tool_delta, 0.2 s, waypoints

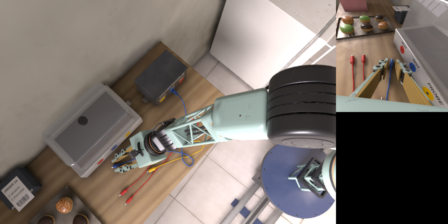R -210 1057 61, -65 72 -24, -35 0 94, 28. Camera 1085, 0 97 26, 100 0 0

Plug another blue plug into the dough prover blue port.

R500499500500500500493
